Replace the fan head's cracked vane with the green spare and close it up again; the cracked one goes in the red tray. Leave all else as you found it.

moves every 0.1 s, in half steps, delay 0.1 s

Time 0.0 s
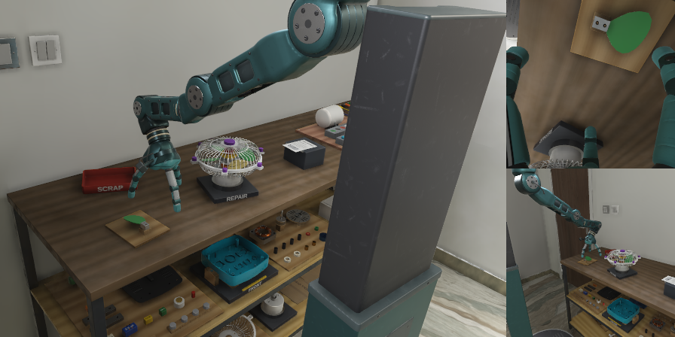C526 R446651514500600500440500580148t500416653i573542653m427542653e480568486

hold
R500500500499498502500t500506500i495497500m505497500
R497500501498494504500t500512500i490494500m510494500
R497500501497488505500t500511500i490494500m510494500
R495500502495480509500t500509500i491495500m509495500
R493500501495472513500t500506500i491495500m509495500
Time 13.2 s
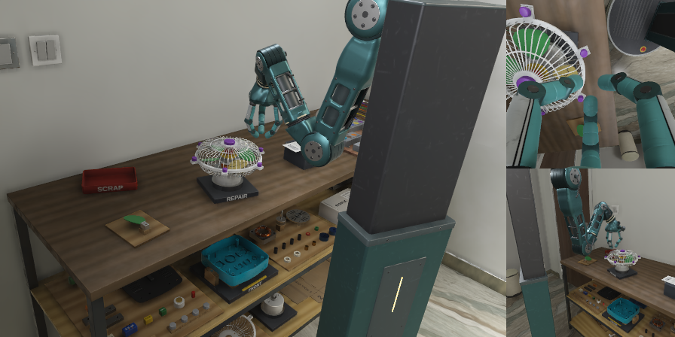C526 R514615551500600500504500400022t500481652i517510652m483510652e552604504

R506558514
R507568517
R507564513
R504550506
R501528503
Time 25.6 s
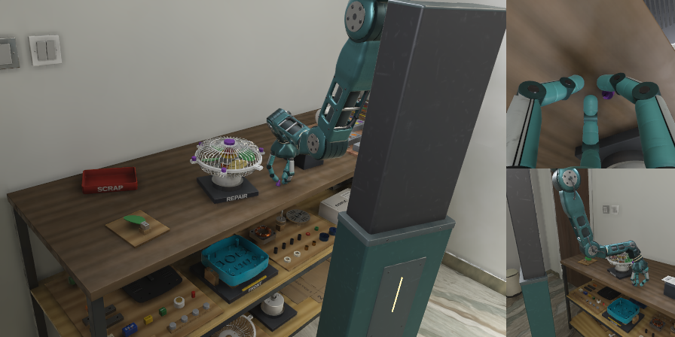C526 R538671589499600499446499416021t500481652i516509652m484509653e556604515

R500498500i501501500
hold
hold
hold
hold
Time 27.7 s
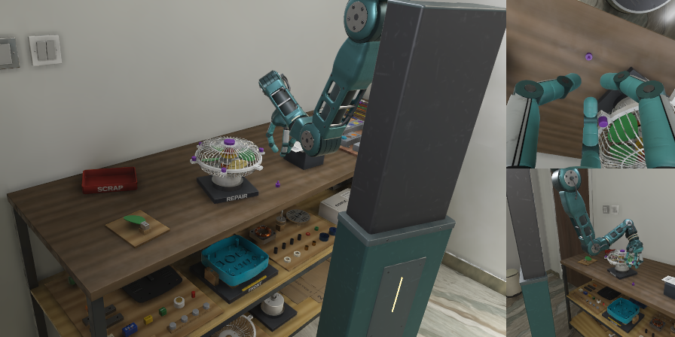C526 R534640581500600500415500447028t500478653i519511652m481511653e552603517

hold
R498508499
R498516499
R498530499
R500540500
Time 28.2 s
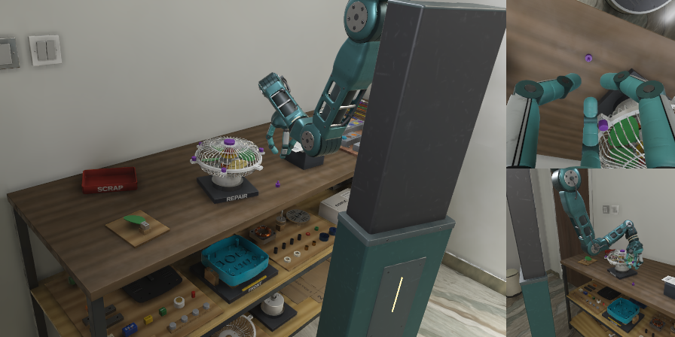C526 R534642581500600500415500447028t500478653i519511652m481511653e552603517

R500546500
R500546500
R500546500
R500542500
R500532500
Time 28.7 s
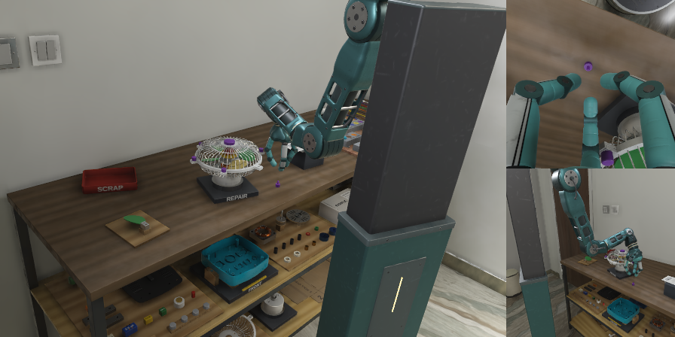C526 R534655581500600499415499447028t500478653i519511652m481511653e553603515

R500520500
R500510500
R500506500
hold
hold
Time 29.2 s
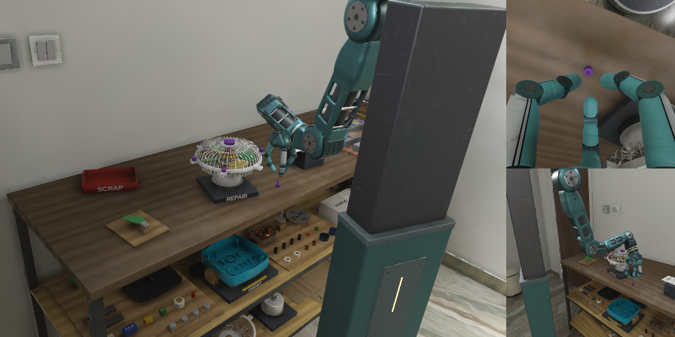C526 R534659581500600500416499447028t500478653i519511652m481511653e553604515

hold
R501506498
R501514498
R500526500
R500532500
R498530499
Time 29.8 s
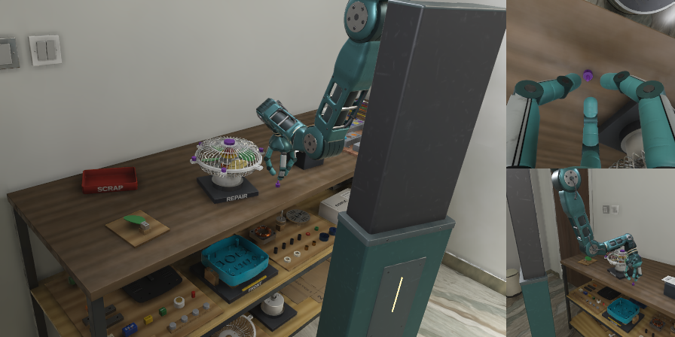C526 R534663581500600500415499447028t500478653i519511652m481511653e553604515

R496526498
R492516498
R490506497
R487500498
R486500497
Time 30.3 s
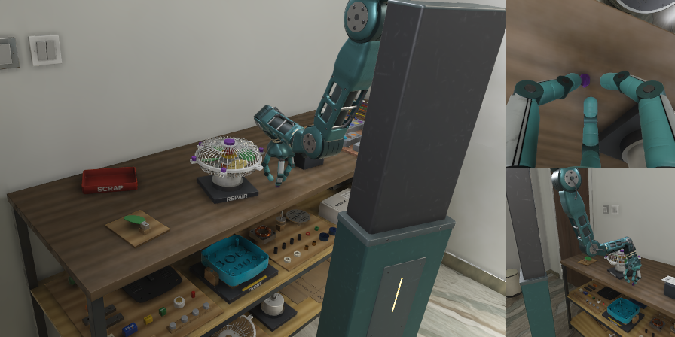C526 R533667580500600500415500447028t500478653i519511652m481511653e553603515

R487500495
R487500495
R482500495
R479500494
R476500494502498496500
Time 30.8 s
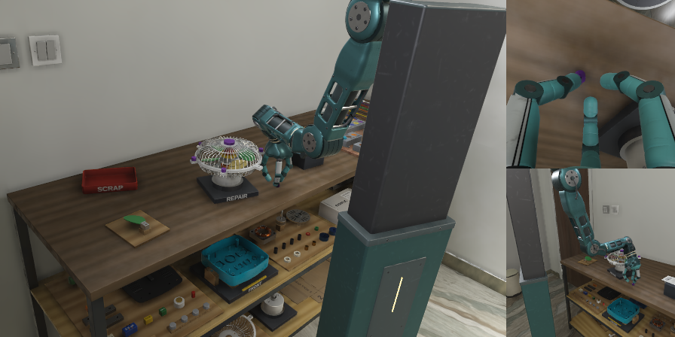C526 R531668580498600499415498448028t500478653i519511652m481511653e552603515

R471502492
R467502490
R464502491
R463498490m498501500
R463490490
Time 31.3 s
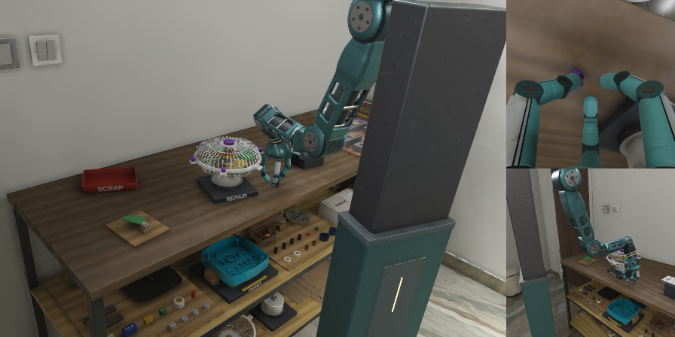C526 R529668579493600498414493450027t500478653i519511652m482510653e552603516

R470476489
R480460494m497502500
R488452496
R490450497
R487452498
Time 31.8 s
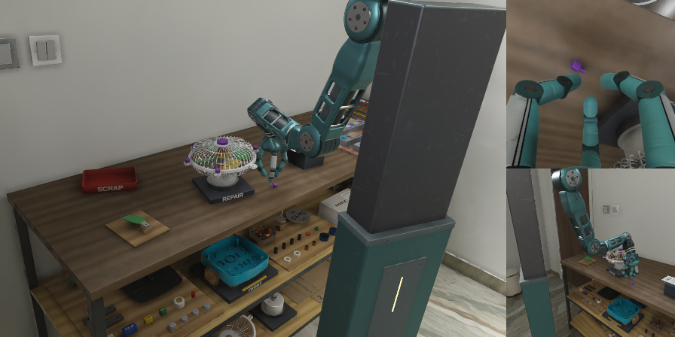C526 R526661578497600498414496449027t500478653i519511652m482510652e550603516

R486452497m496502501
R484460496m495503501
R484470496
R484480496m493504502
R485488495
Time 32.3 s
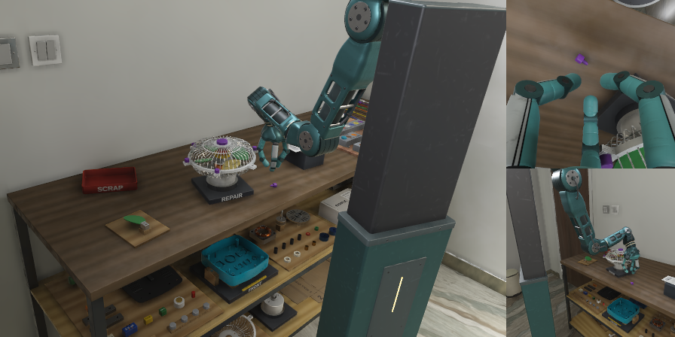C526 R527653579499600499414498449025t500478653i519511652m484509651e550602516

Rm491505502
Rm491505502
Rm490506502
hold
Rm490506502
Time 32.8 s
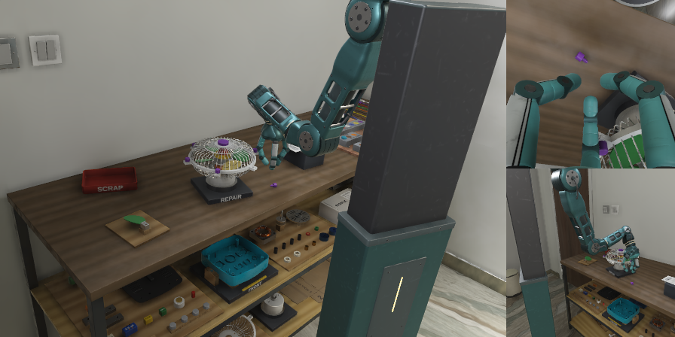C526 R526652578499600499414499449026t500478653i519511652m483510652e549602516

hold
Rm491505502
hold
hold
Rm492505502
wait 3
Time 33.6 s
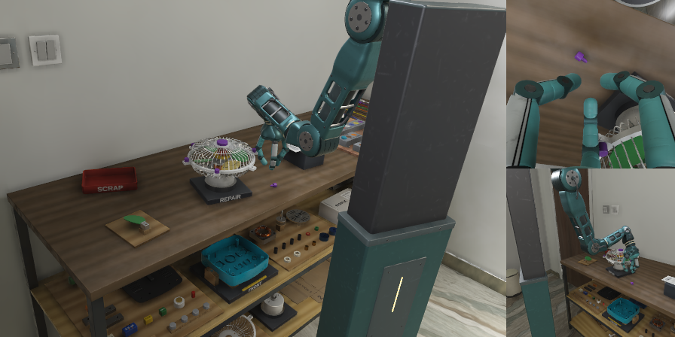C526 R526652578499600499414499448029t500478653i519511652m479512653e549603516

Rm494503502
hold
Rm495503501
Rm496502501
R494500499m497502501
R501500503m497501500
R511500505m498501500
R521500511m500500499
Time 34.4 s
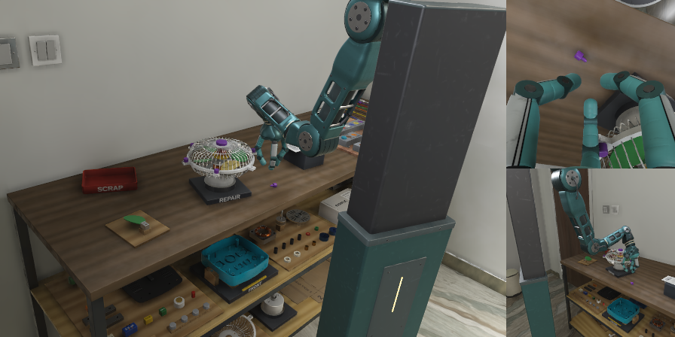C526 R526652578499600499415499447031t500478653i519511652m477513654e549603516

R529500515m503498499
R527500514m504498499
R521500508m504498499
R512500504
hold
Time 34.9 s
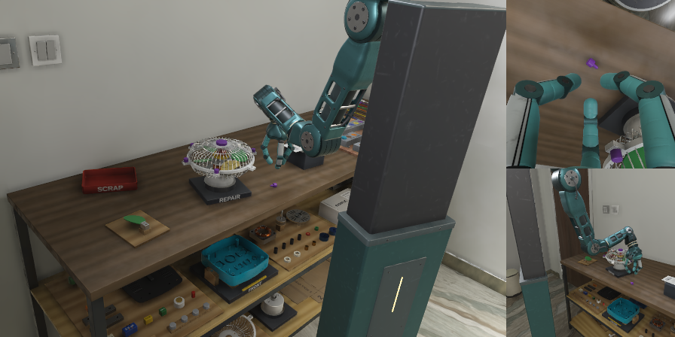C526 R532652581499600500415499447029t500478653i519511652m479512653e551603517

hold
hold
R501506503497502505500
R503512504491502513500
R504520506485504526500
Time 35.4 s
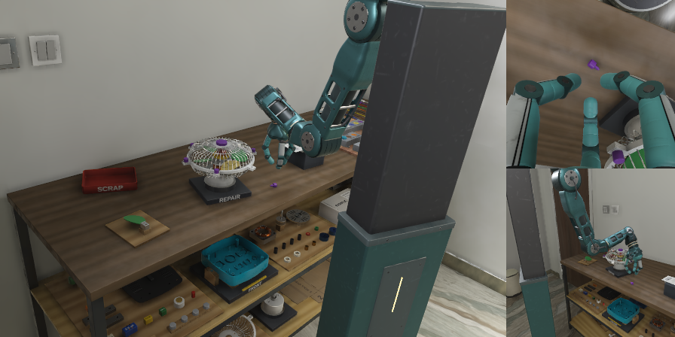C526 R532652581498600499415498447028t500478653i519511652m480511652e552603517

R505528507479506537500
R508532506475508545500
R509532505474512552500
R511528501476514551500
R510520498481516546500
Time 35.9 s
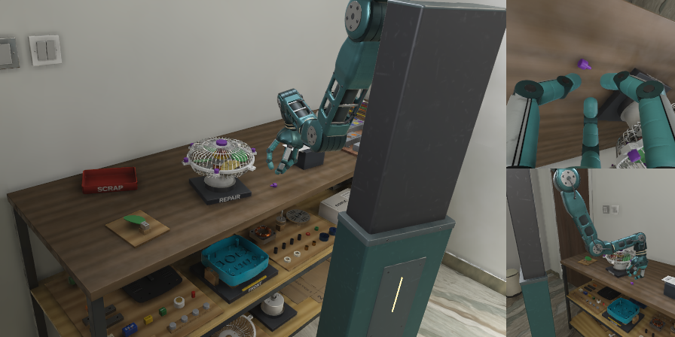C526 R533659582464591480419459457028t500478653i519511652m481511652e557602523

R505512498486514536500
R504508497491508522500
R501504498495504511500
hold
R500500500
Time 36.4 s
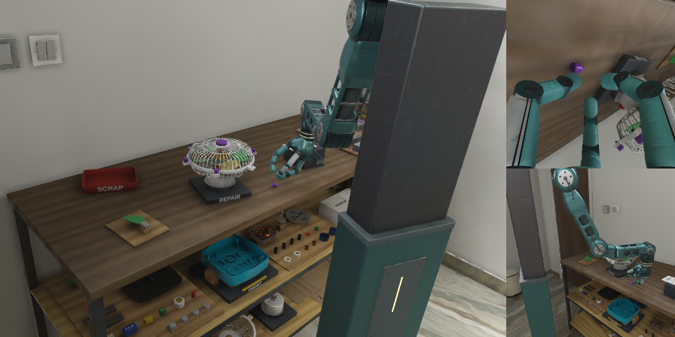C526 R533662582438574474431433471028t500478653i519511652m481511652e563601526

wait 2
Rt500504500i499500500
Rt500510495
Rt500510495
Rt500510495
Rt500510494
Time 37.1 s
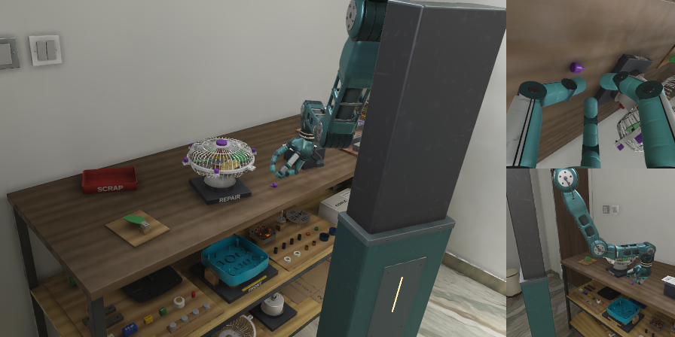C526 R533662582438575474431433472022t500486649i519511652m481511652e563601526

Rt500509494
Rt500509494
Rt500509493
Rt500508493
Rt500508493
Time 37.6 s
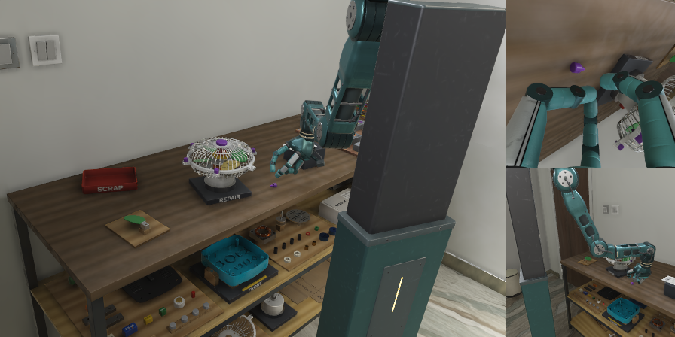C526 R533662582438575474431433472013t500500640i519511652m481511652e563601526

Rt500507494
Rt500506495
Rt500507492
Rt500506495
Rt500506494
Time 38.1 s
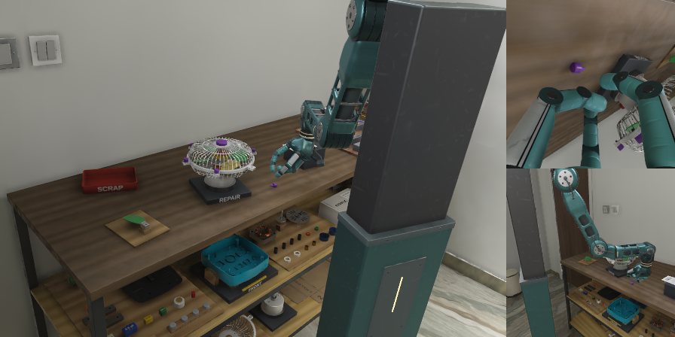C526 R533662582438575474431433472021t500512630i519511652m481511652e563601526

Rt500506494
Rt500506494
Rt500506494
Rt500505494
Rt500505494
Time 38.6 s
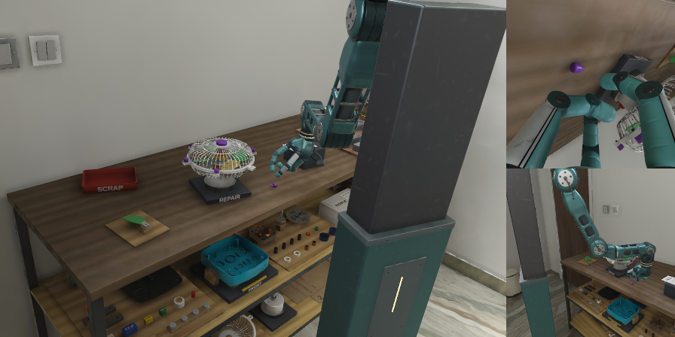C526 R533662582438575474431433472027t500522621i519511652m481511652e563601526

Rt500505494
Rt500504495
Rt500502496
hold
Rt500501498
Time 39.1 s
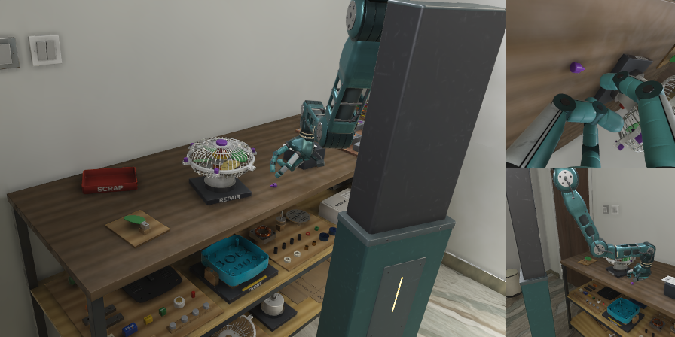C526 R533662582438575474431433472032t500528612i519511652m481511652e563601526

R500504500t500501497
R500510500
R498518499t500501497
R498524499
R498526499t500500498
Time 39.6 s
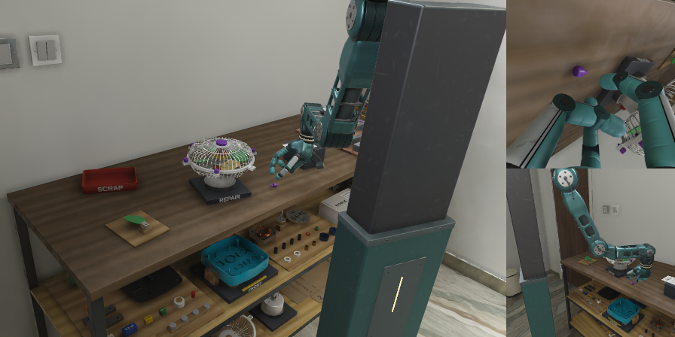C526 R533665582438574474431433472032t500530608i519511652m481511652e563601526

R500522500
R499518502
R499516502t500500499
R500514500
R501514498t500500501
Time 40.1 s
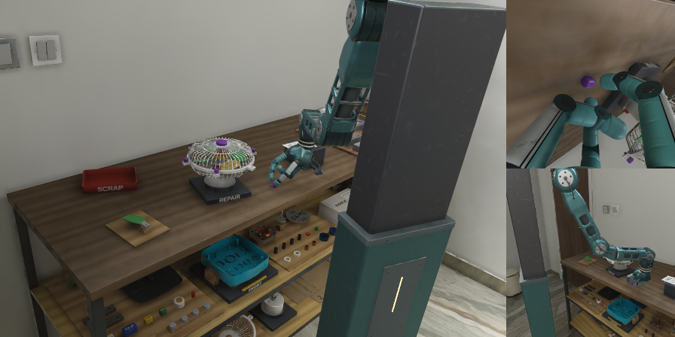C526 R533671582438574474431433472033t500530606i519511652m481511652e563600528

R501512498t500500501
R500510500
R499508502
R500506500t500500499
hold
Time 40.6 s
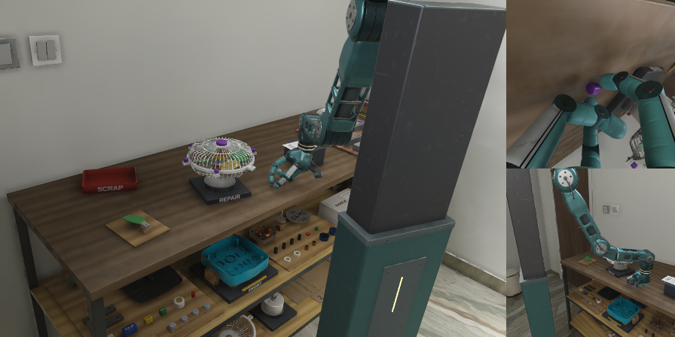C526 R533673582438574474431433472033t500530607i519511652m481511652e563600529

hold
Rt500500501
hold
Ri497499501m503499501
hold
Rt500500499
Ri497499500m503499500
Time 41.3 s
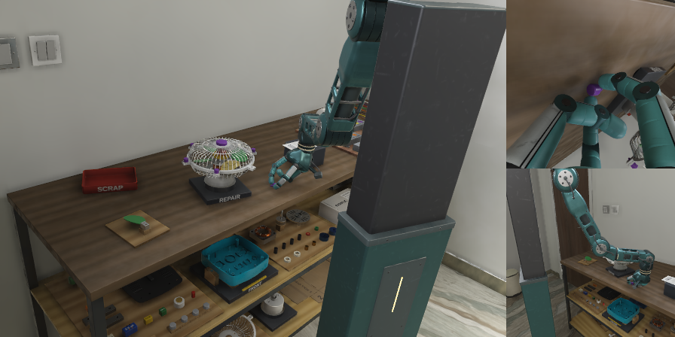C526 R533674582438575474431433472030t500530607i517510653m482510653e563600529

hold
Ri497499500m503499500
Rt500500501m503499500
Ri497499500
Rm503499500
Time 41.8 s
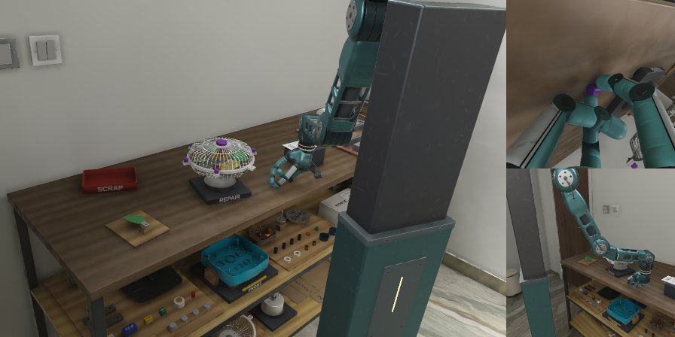C526 R533674582438575474431433472025t500530606i514508654m485509653e563600529

Rt500500499
Ri497498500
Rm503498500
Rt500500501
R500500500i495497499
R500496500i494497497m505497498
R500490500
R499480502
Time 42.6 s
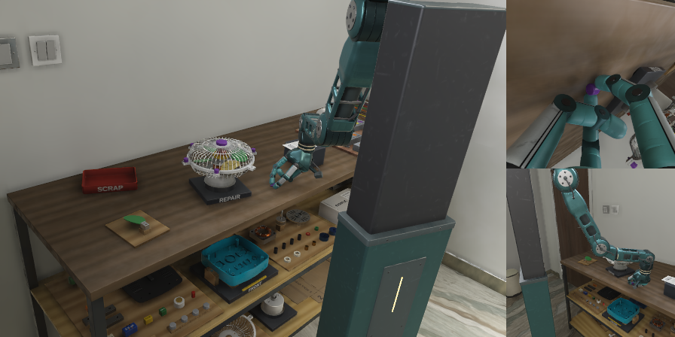C526 R533673582438575474431433472024t500530607i513507655m486508655e563600528

R500472500
R498470499
R498470499
R500470500
R500470500
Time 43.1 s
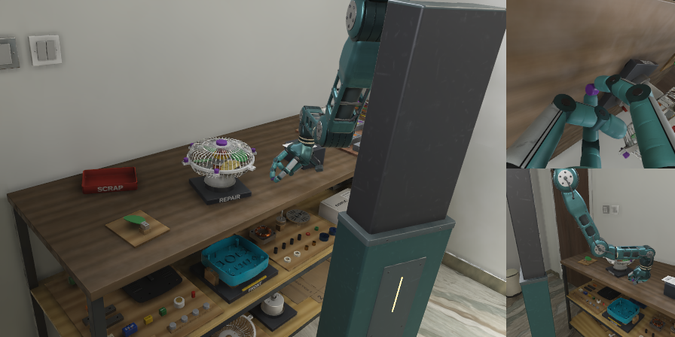C526 R533666582439575475431433472024t500530607i512507654m486508655e563600527

R500478500
R500486500
hold
R500496500
hold
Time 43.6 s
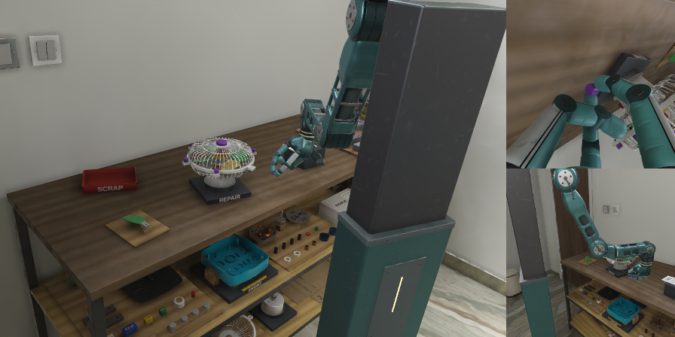C526 R533661582439575475431433472024t500530607i512507654m486508655e563601526

hold
hold
R500502504505500496500
R498504508510498489500
R498508513519498480500
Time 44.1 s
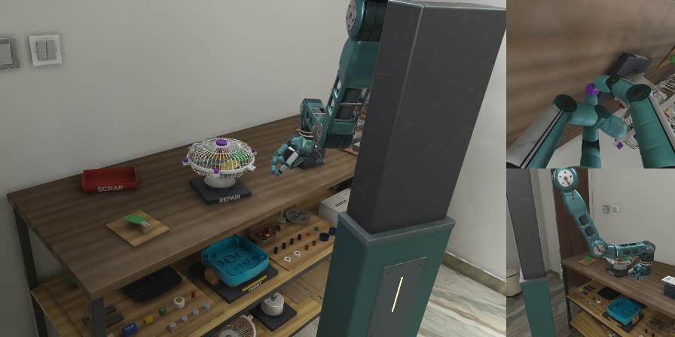C526 R533662583441577477429437469024t500530607i512507654m486508655e562601525

R496508516527496473500
R497506519536496464500
R499502520544494457500
R501498516552490455500
R503494513555486454500
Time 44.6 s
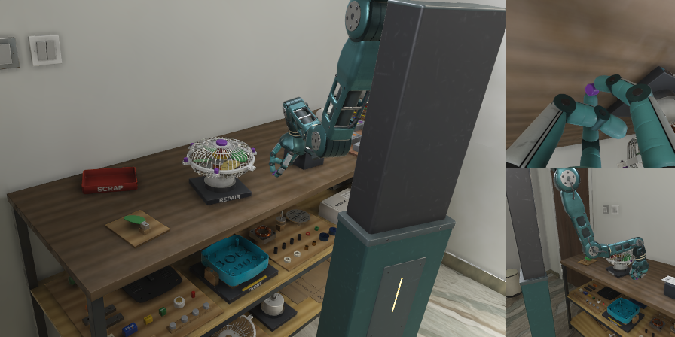C526 R533663588467594502417472451024t500530607i512507654m486508655e559604517

R507492508556480452500
R511492505555474449500
R512496504550468449500
R513500502546466449500
R513506500540464453500
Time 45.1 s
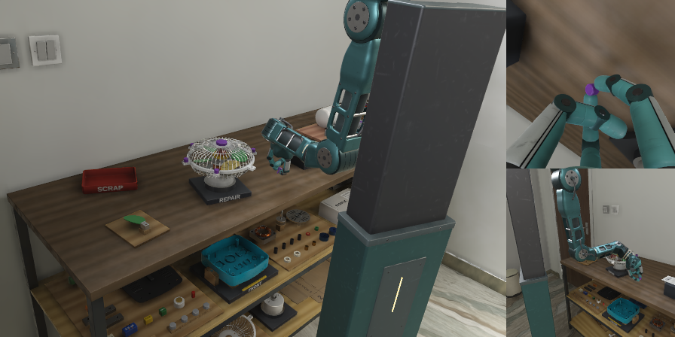C526 R537661591502589545433535435024t500530607i512507654m486508655e561607501

R514510498534462455500
R513514497525464459500
R512514499518468464500
R511512501515472471500
R509512500509478478500
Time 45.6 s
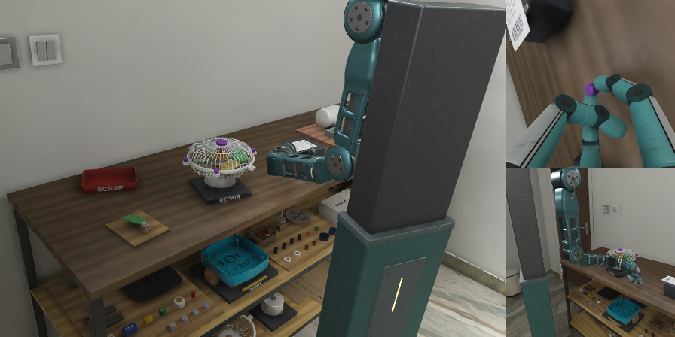C526 R540664591513571569475570433024t500530607i512507654m486508655e566607494

R504508500505486487500
R502504501504492493500
R502502501502496496500
R502500501501498498500
hold
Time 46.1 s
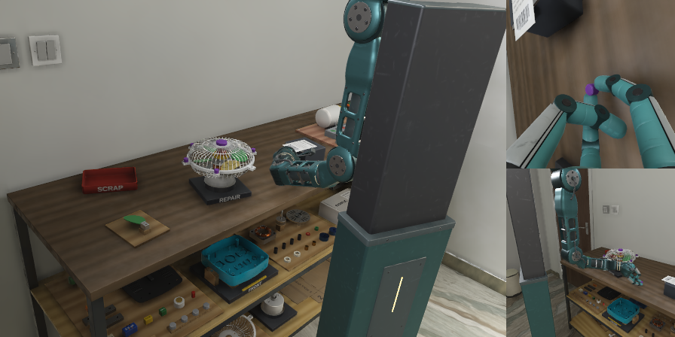C526 R541666592513567573488574434023t500530607i512507654m486508655e567607492

hold
R500500500
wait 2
R500504500
R500508500500500504500
R502512501501500507500
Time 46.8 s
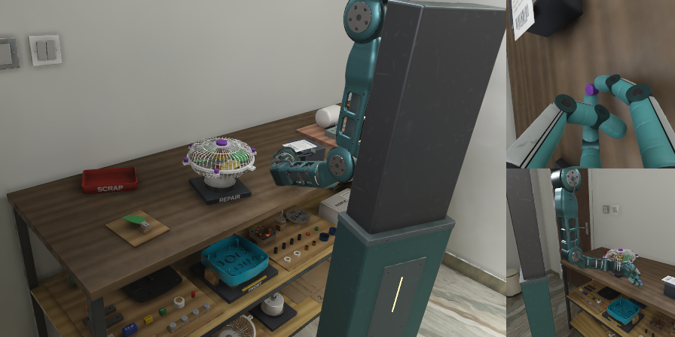C526 R541666591512567573488574434023t500530607i512507654m486508655e567607492

R503514499501500507500
R503514499500500504500
R500512500500500504500
R500508500
R500504500
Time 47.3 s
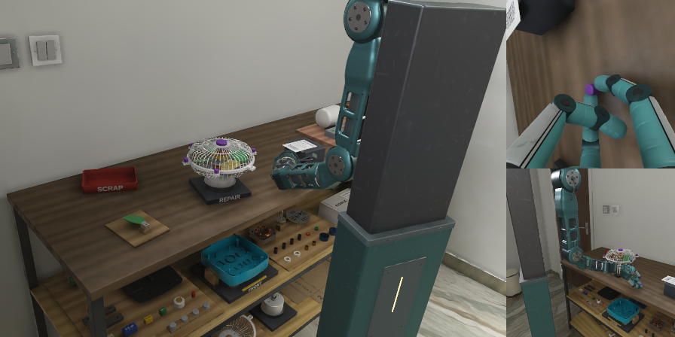C526 R541670591509567573484574434024t500530607i512507654m486508655e566607493

R500502500
hold
hold
Rt500499499i503501500m497502500
hold
hold
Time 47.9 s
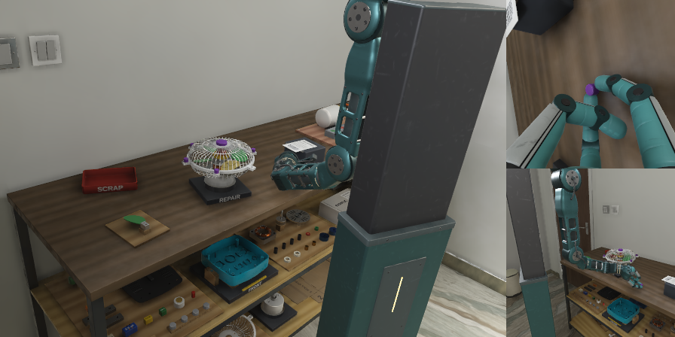C526 R541670592509567573484574434025t500529606i514508654m485509655e566607493

Rt500500501i503501500m497502500
hold
Ri503501500m497501500
Rt500500499i503501500m497501500
hold
Ri503501499m497501499
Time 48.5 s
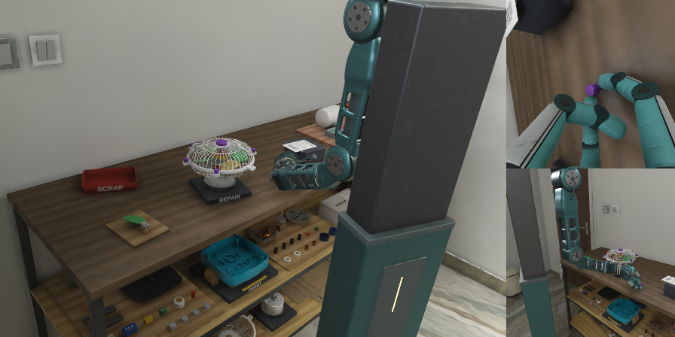C526 R541670591509567573484574434032t500529606i518510654m480512655e566607493

Rt500500501
Rt500500501i503501500
Ri501501499m500500499
Rm501499499
R500494500t500500499
R500486500
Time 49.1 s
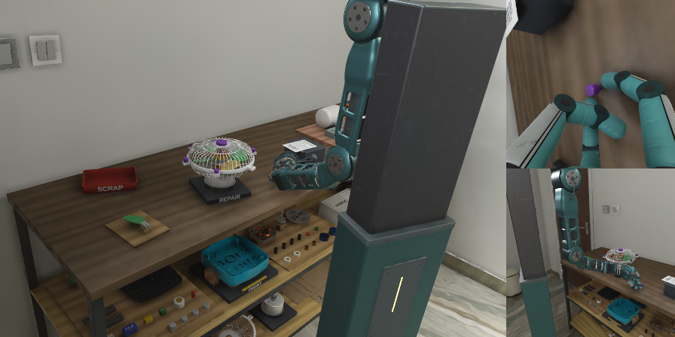C526 R541670591509567573484574434034t500529607i520512652m479512653e566607493

R500478500
R500472500
R500470500t500500501
R500470500
R500476500
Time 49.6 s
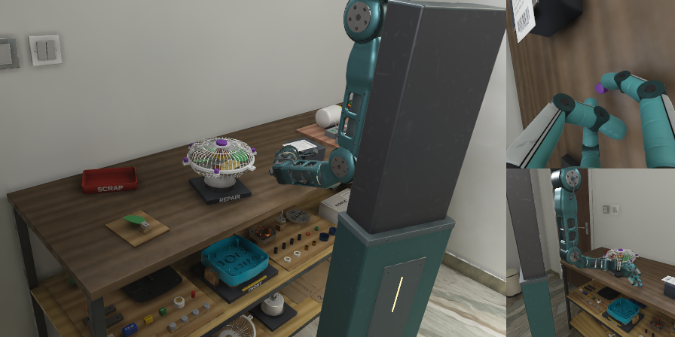C526 R541664591509567573484574434034t500529606i520512652m479512653e568607491

R500484500t500500499
R500492500
R500496500
Rt500500501
hold
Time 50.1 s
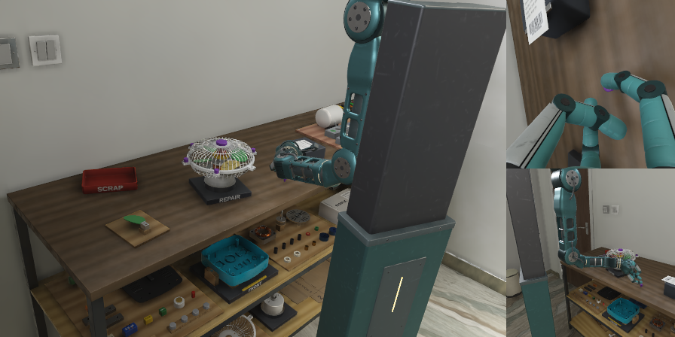C526 R541660591509567573484574434034t500529606i520512652m479512653e569607489

hold
R500496500t500468538i497498501m504498500
R499490502502500501500t500458543i497498500
R501482503505500503500t500463534
R500476504507500504500t500476513
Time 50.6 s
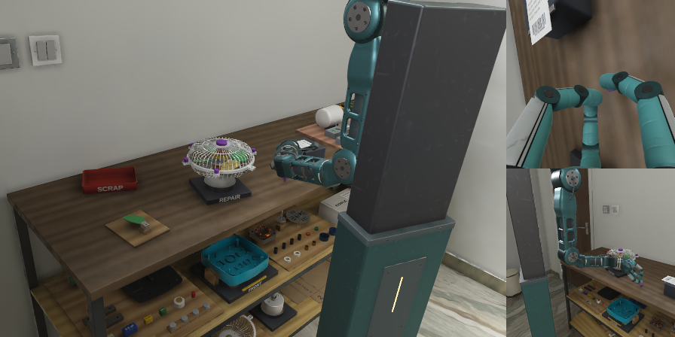C526 R541659592508567574484574435012t500498644i518510653m482510653e569607489

R500466504508502506500
R497456505510502507500
R486446502511500510500
R470436498510498512500t500498501
R450426492510496516500
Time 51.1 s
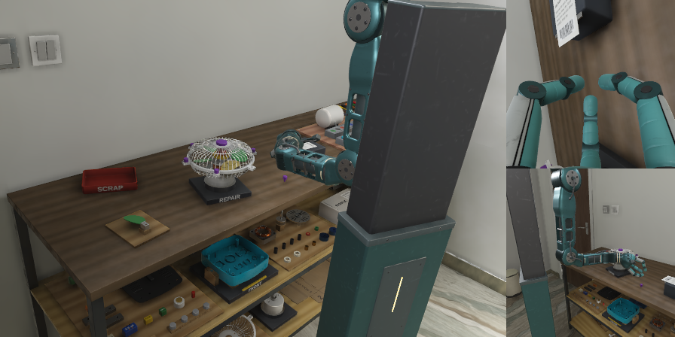C526 R539647593504561579478578441021t500482651i517510652m483510653e571607487

R435420487510496521500
R423416483505494525500
R414414483502494528500
R408416482498492530500
R404422481494492530500
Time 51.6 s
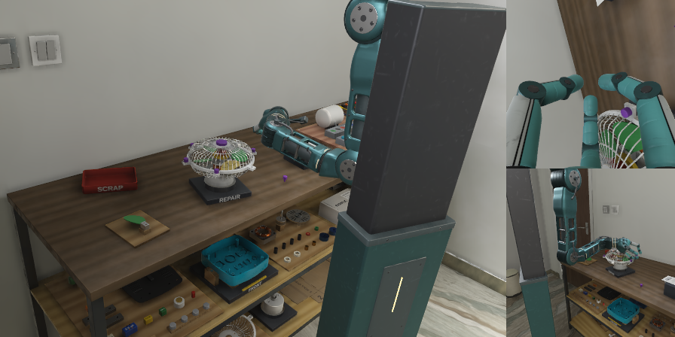C526 R519625588488556582464574443022t500481652i517510652m483510653e571607489

R400430476488490528500
R399442473483488525500
R396456470478488520500
R397470468475486514500
R396486467471484508500
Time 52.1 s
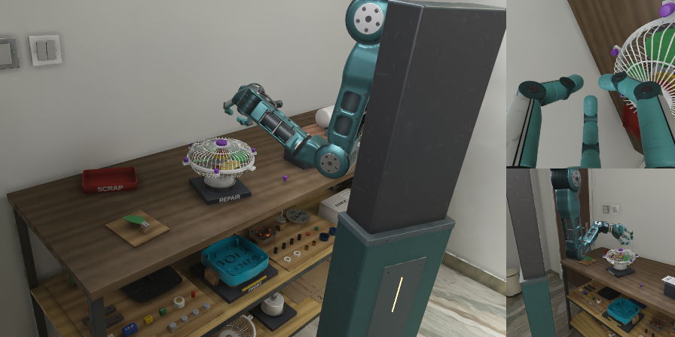C526 R492610580467563570455555430022t500481652i517510652m483510653e559607497

R398502466466484501500
R404516464463482493500
R408526464463482485500
R413536463462482478500
R420542464460482473500
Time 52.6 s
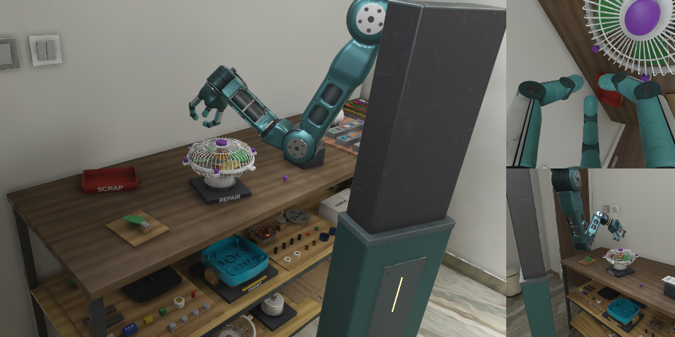C526 R466613569463583542470532410022t500481652i517510652m483510653e538602505

R431544463459482470500
R443542462461484467500
R465538467467488468500
R485536472473492473500
R504536479483496480500
